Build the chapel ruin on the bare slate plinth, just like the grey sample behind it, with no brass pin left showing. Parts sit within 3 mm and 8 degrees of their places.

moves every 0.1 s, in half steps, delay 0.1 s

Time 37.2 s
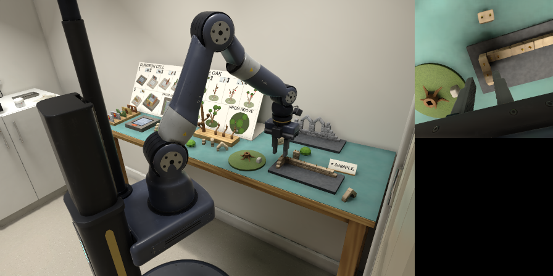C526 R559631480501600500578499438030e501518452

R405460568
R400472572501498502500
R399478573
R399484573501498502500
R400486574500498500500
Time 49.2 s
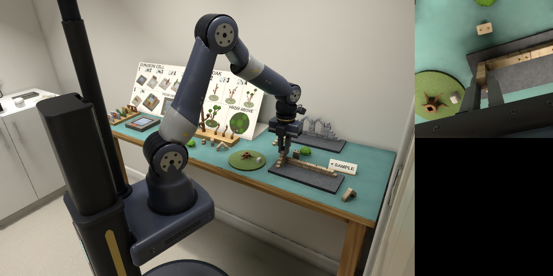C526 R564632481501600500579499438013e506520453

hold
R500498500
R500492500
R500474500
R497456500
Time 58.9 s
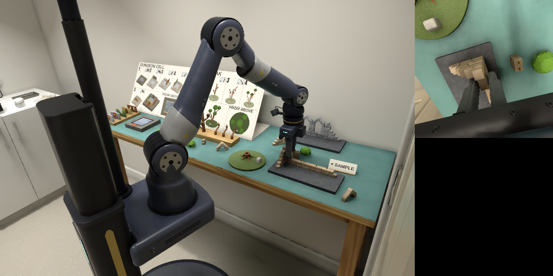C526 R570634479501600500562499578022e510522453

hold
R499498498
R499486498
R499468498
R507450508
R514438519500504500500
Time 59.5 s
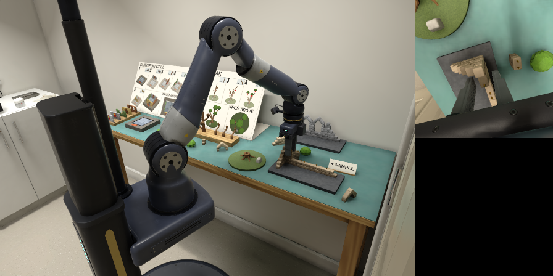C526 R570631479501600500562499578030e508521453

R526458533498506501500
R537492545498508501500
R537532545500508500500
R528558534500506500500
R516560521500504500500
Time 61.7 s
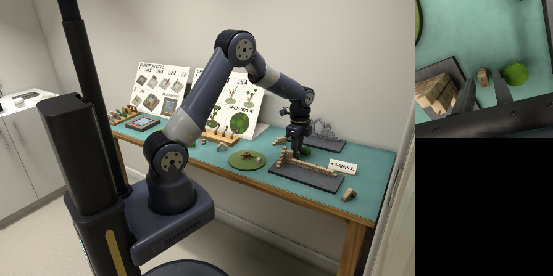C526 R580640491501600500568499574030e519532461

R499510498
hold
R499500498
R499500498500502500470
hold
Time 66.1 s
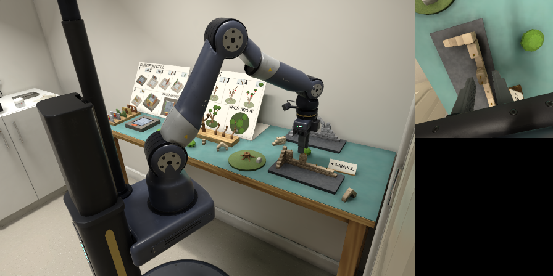C526 R579625475501600500557499582030e511523451

R481494599500450500500
R481508602500448500500
R479518604501448502500
R481528602501450502500
R481536597502452499500
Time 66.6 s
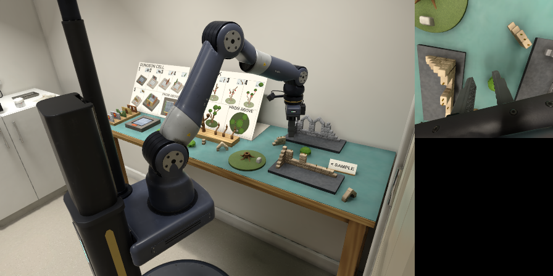C526 R575623501501600499515500599030e511526463

R482540585502456499500
R488540562503468500500
R493538538501482502500
R496524517500492500500
R497510505
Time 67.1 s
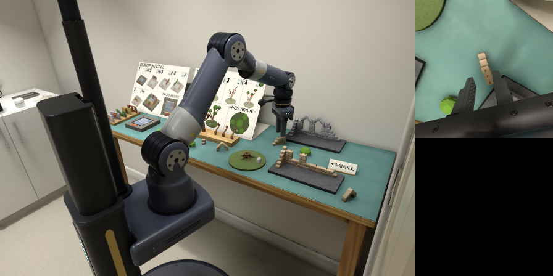C526 R571634522500600500481500598030e514535475

hold
hold
R500498497
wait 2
R499496496
hold
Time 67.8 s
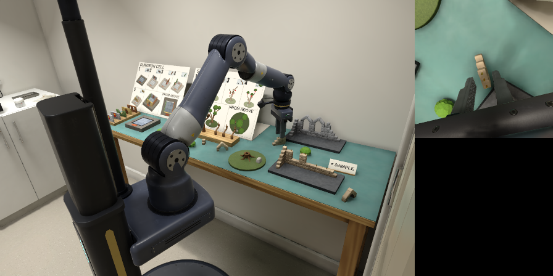C526 R571635522501600500480500598030e514536476

hold
hold
R500502497
R500506497500498500500
R499510498
R499510498
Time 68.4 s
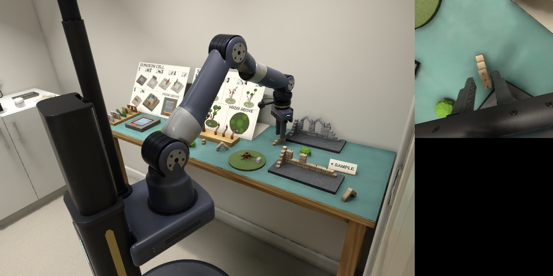C526 R571636522501600500479500598030e514536476

R499508498
R500508497
R500508497
R499508498
R499508498
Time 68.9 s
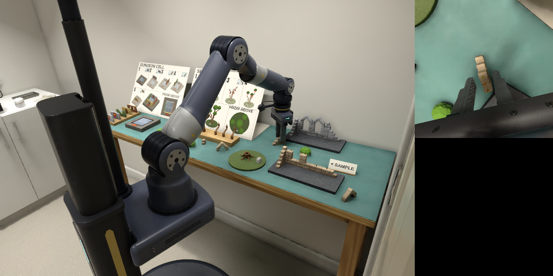C526 R571639522501600500479500598030e515537476

R499508498
R499508498
R499510498
hold
R500502497
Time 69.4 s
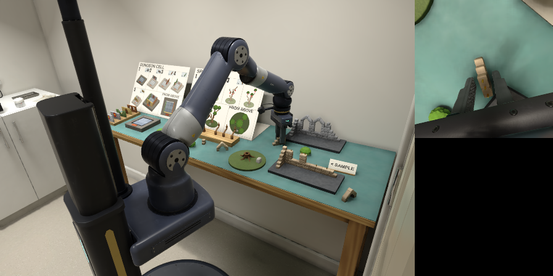C526 R571642522501600500479500598030e516538477

R500498497502500499470
hold
hold
hold
hold
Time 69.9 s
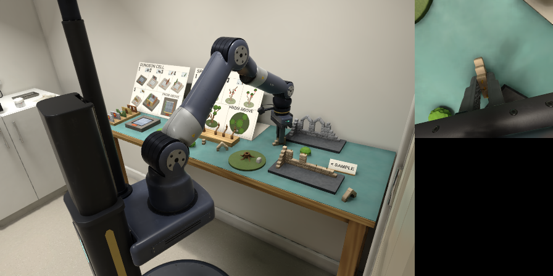C526 R571642522501600500479500598013e516538477

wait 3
R499476498
R499452498
R502432493500512500500
R505424485500530500500
R509430468501554502500
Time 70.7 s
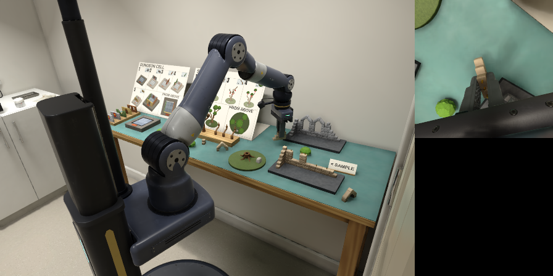C526 R572633522501600500482500598013e514535475

R514444456501576502500
R517456450500590500500
R516466449498594501500
R516474449498594501500
R517478450500594500500
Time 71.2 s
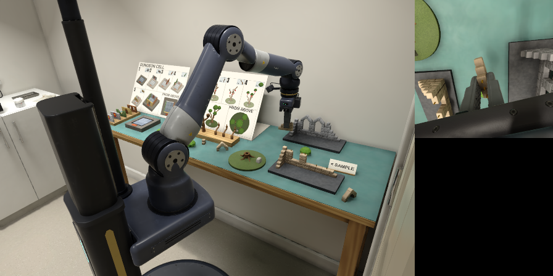C526 R575619511501600501551499586013e511528466

R517482450500594500500
R518484447500596500500
R518490447500596500500
R516492449498596501500
R517492450498596501500
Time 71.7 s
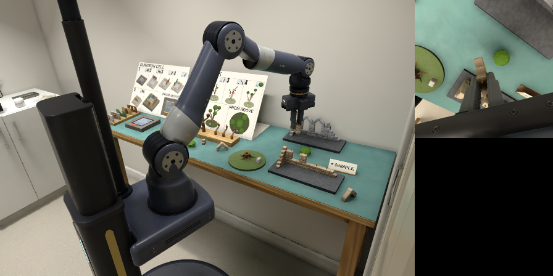C526 R580615497501600501599499513013e511525459

R519494449499596498500
R516498449499596498500
R516502449500596500500
R516504449500596500500
R518508447500596500500
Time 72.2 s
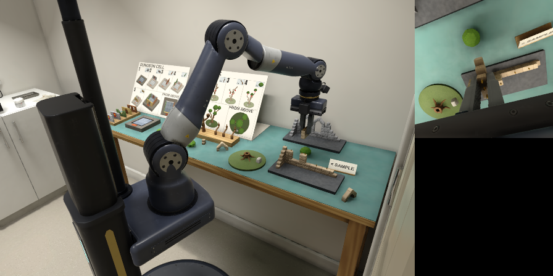C526 R585614483501600500572499430013e513524454

R516510449500596500500
R516514449500596500500
R517520450500594500500
R517528450500594500500
R514536456500584500500
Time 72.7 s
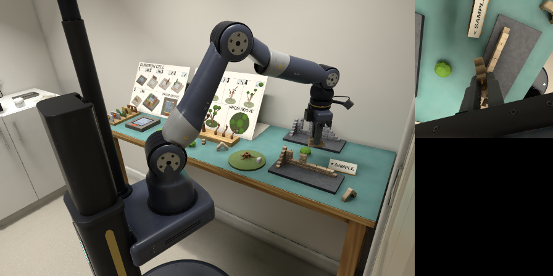C526 R590618469500600500489500401013e516525448

R512544463499570498500
R507544475499546498500
R502536487500522500500
R499520496500508500500
hold
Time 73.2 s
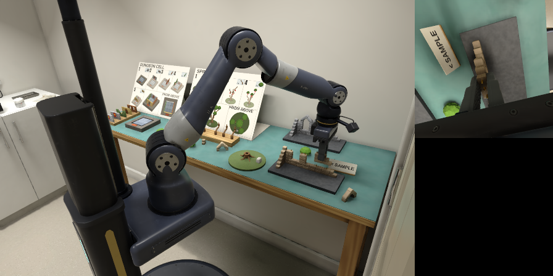C526 R593629461500600500439500421013e521529446

hold
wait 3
R498498501
hold
hold
hold
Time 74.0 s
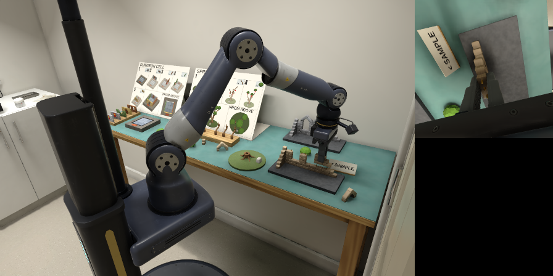C526 R592630461500600500438500421013e521529446

R499502498
R497506500502502499500
R497510500
R499510498
R500510500
R499510498
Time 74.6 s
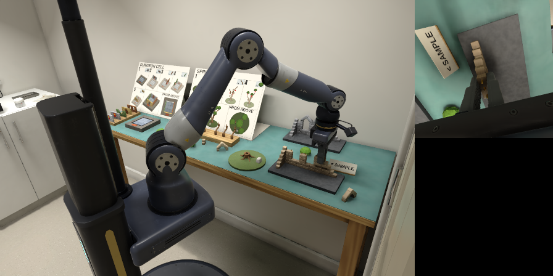C526 R592632461501600501438501422013e522530446

R499508498
hold
hold
R499498498
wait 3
R500498500500500500517
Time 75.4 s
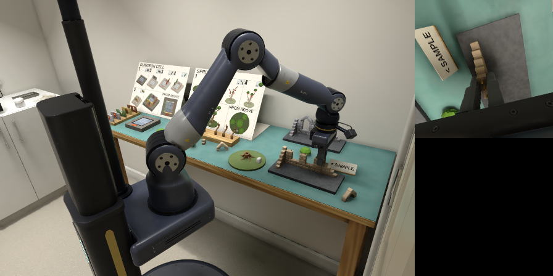C526 R592634461501600501438501422013e523530446

hold
hold
hold
R499492498
R499476498
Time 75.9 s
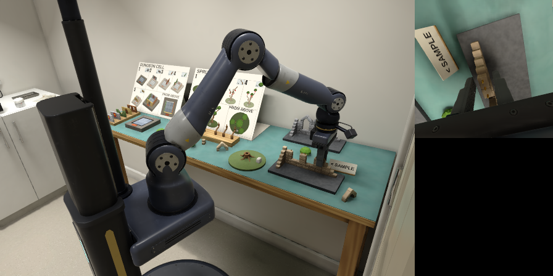C526 R592634461501600501438501422030e523530446

R496460501500498500500
R487452506
R471454518500494500500
R441464536500486500500
R417476551500480500500
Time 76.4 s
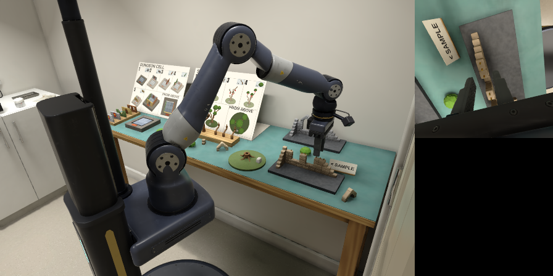C526 R588623464501600501441501419030e517526446

R405484559500478500500
R402490562500478500500
R402494562500476500500
R400498562500476503500
R401500563500476503500
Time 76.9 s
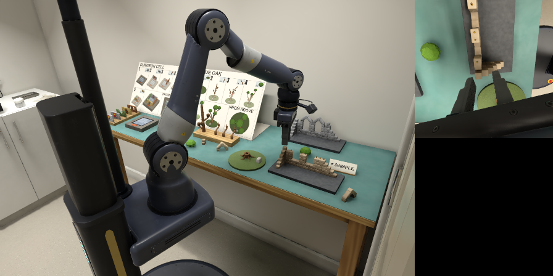C526 R562620481501600500460501409030e500517450

R402504562501478502500
R401506563501478502500
R402508562500476500500
R401512563500476500500
R402516562501478502500
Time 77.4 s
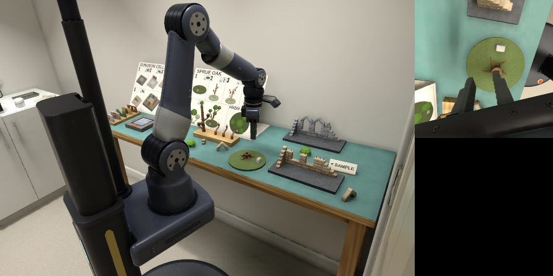C526 R536622499501600500481500402030e487513454

R404522560501478502500
R410528558501478502500
R417534551501480502500
R435538541501484502500
R460538527501490502500
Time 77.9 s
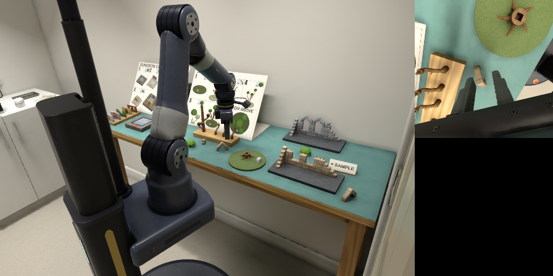C526 R512630514501600500500500400030e480513461

R482530513
R494514502
hold
hold
hold
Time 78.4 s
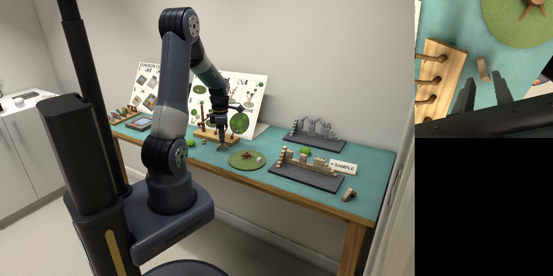C526 R508635517500600500503500400030e481515466

hold
hold
R502500499
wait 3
R500502497
R500508497
R500510497
R499510498
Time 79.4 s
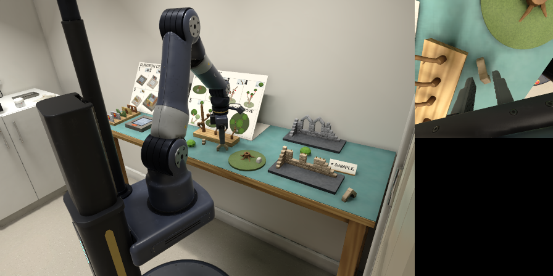C526 R508636517500600500503500400030e481515467

R500510500
R502512499
R502512499
R500510497
R499510498
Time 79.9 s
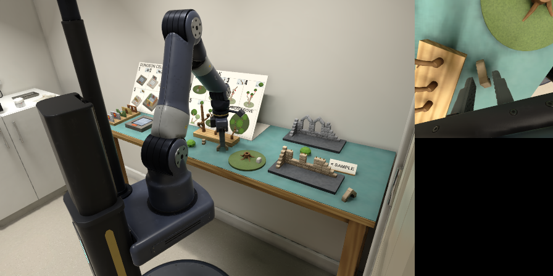C526 R508639517500600500503500400030e482517469

R499510498
R500508497
R502504499
hold
hold
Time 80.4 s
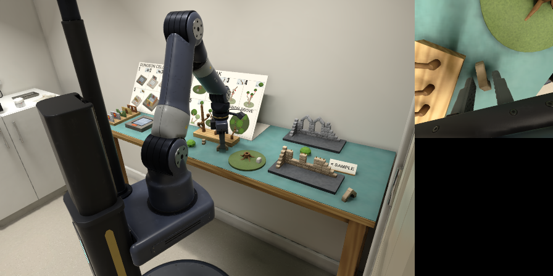C526 R508641517500600500503500400030e483517470

R499498498500500500470
hold
hold
hold
hold
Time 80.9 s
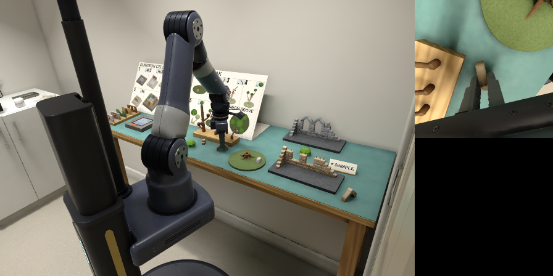C526 R508641517500600500503500400014e483517470

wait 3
R502478499
R503454497
R512434489500504500500
R530426479500508500500
R556430464500516500500
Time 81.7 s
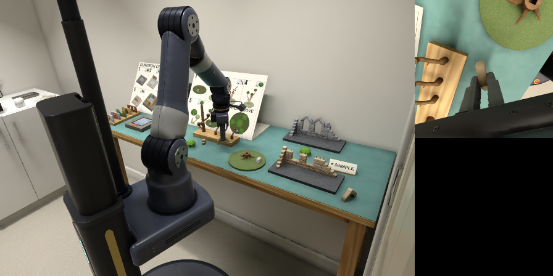C526 R510631516500600501501501400013e480514465

R580440451500524500500
R593454442500528500500
R598462438499528498500
R598472438499530498500
R602476437499530498500
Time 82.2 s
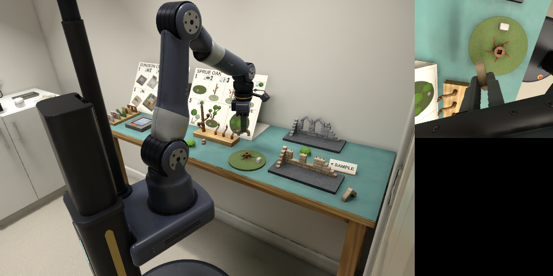C526 R532617502500600501478501402013e482511453

R602484437500530500500
R602490437500530500500
R605496437499532498500
R599502440499530498500
R592516444499528498500
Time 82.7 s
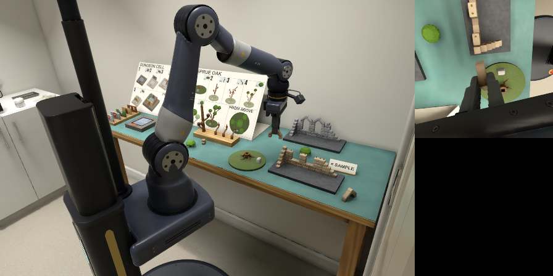C526 R560613485500600501451501413013e493514450

R580528451499524498500
R553534467499516498500
R527532482500508500500
R510520494
hold
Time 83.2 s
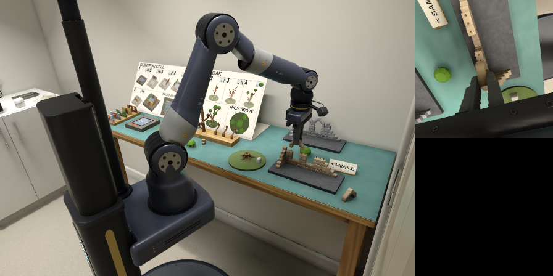C526 R575620475500600501438501422013e506520449

hold
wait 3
R497500500
hold
R497498500
hold
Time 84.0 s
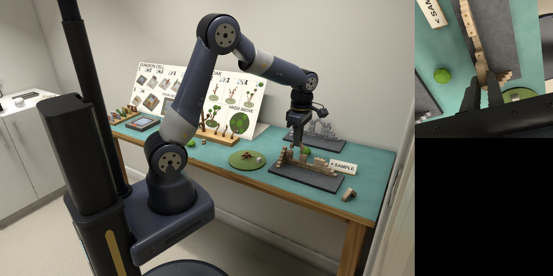C526 R575621475500600501438501421013e507520450

hold
R499500498
R499504498
R499508498
R499510498
R499510498
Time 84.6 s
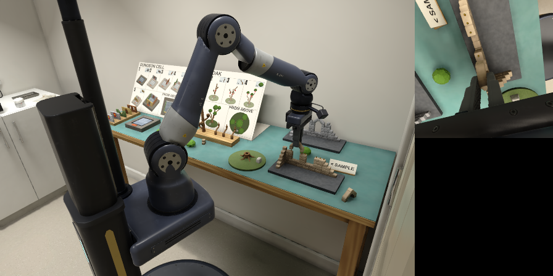C526 R575622475500600501438501421013e507520450

R499510498
R499510498
R499506498
hold
hold
R500502500500500500517
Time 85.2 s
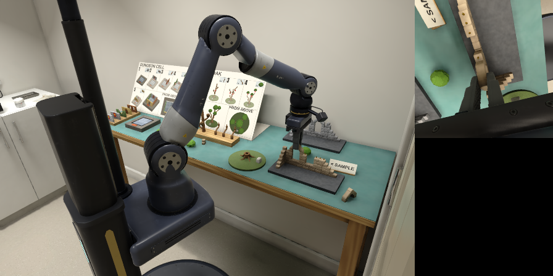C526 R575624475501600501438501421013e508521450

hold
hold
R499498498
hold
hold
R499488498
